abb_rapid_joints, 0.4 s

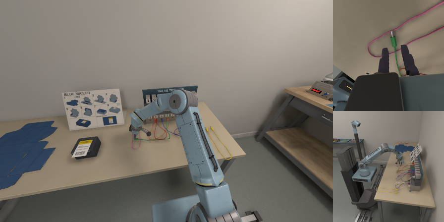R joints -3 49 37 94 -39 42 -36, 566 299 54, 7 25 -97, 97 -26 0, 26. Torso joints 470. Base. Camera 25 170 671, 78 -14 -61, -17 -99 0
MoveAbsJ [-3.4,49.0,37.4,94.1,-39.4,41.7,-35.8], vmax, fine, tool0;
g_MoveTo 25.6;
Set_torso [470.0];
Set_base [0.0,0.0,0.0];

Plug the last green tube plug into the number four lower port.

MoveAbsJ [-5.0,52.9,35.2,93.5,-40.4,37.9,-34.5], vmax, fine, tool0;
Set_base [0.1,0.0,0.0];
